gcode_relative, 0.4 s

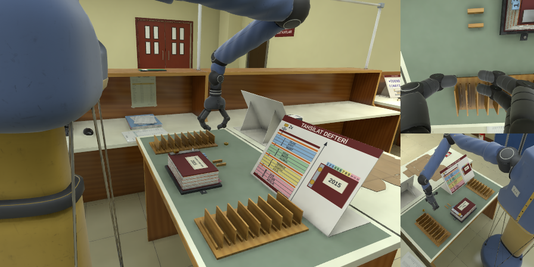R 557 -611 929, 1 0 -100, -16 99 0, 39, tips 0 -32 159, 15 30 160, -15 30 161. Base. Camera -664 -379 1333, 94 -12 -33, -12 -99 3

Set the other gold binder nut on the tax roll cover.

G91 G1 X32.9 Y-36.0 Z0.0 A-0.5 B0.1 C16.3 S38.8
